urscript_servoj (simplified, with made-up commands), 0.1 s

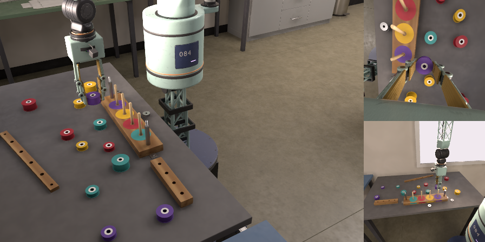R joints 66 44 136 1 -1 -67, 251 -484 887, 0 -1 -100, 2 -100 1, 56. Torso joints 235. Base. Camera 1492 -731 1574, -74 38 -56, 46 89 -1
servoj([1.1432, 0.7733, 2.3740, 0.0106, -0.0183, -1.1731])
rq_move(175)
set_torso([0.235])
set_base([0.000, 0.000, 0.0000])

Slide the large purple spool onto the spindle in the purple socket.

servoj([1.1178, 0.6888, 2.4089, -0.0165, 0.0415, -1.1210])
rq_move(188)
